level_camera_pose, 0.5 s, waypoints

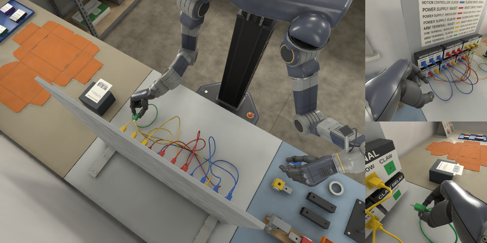R -224 947 428, -24 80 -56, -91 1 41, 2, tips 17 34 124, 16 58 125, 7 46 63, -10 43 56, -22 42 51. L 321 785 169, -50 79 35, 73 16 67, 11, tips 15 -28 124, 15 -65 125, 7 -43 74, -10 -40 66, -21 -39 59. Base. Camera 1056, -2 92 38, 100 3 0
R444737357476580444409501541002t500500500i500500500m500500500r500500500l500500500 L580696292450579535573516567011t500500500i500500500m500500500r500500500l500500500 B500500500

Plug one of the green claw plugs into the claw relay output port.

R431743345467580449416501554000t501515495i502485494 L580696292450579535572516567011i501501500m500500499l499500500
